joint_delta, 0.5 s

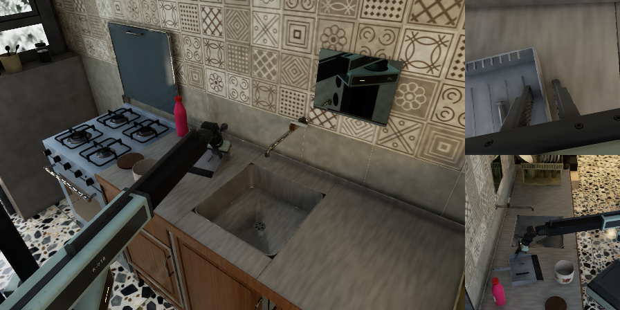R joints -60 368 0 -61 0, 556 877 901, 25 42 -87, 86 -50 0, 32. Torso joints 625. Camera 486 -444 1816, 7 82 -57, 99 -11 -4

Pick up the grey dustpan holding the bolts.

R500500500500500468
